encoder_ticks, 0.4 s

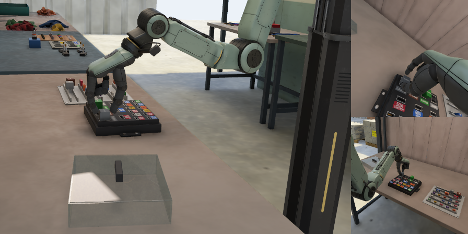R joints -31 11 102 -10 -75 15, 585 278 925, 4 0 -100, 96 26 4, 17, tips 24 31 148, 31 80 151, 9 53 80, -13 50 71. Torso joints 725. Base. Camera 415 1462 1269, -2 -96 -29, -100 1 6
1700,2175,3212,1930,1190,2213,17,24,31,148,31,80,151,9,53,80,-13,50,71,725,0,0,2048

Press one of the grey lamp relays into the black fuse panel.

1695,2162,3267,1929,1146,2209,22,20,28,148,21,84,150,8,53,88,-13,48,78,725,0,0,2048
